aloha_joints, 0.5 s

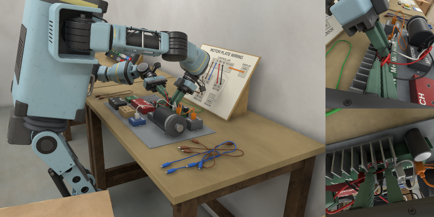R joints 98 11 -113 55 -57 95 39, 455 -122 52, -63 -1 -78, 0 -100 1, 20. L joints 43 21 -44 93 88 -50 121, 456 -36 71, 9 -93 -35, -100 -10 0, 1. Torso joints 478. Base. Camera -190 -1262 518, 43 83 -35, 89 -46 0
[0.757, 0.369, -0.769, 1.620, 1.536, -0.878, 2.103, 0.01, 1.715, 0.197, -1.978, 0.951, -0.989, 1.666, 0.673, 0.18, 0.478, 0.000, 0.000, 0.000]

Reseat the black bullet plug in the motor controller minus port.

[0.757, 0.369, -0.769, 1.620, 1.537, -0.878, 2.102, 0.00, 1.798, 0.296, -1.968, 1.087, -1.016, 1.640, 0.702, 0.18, 0.478, 0.000, 0.000, 0.000]
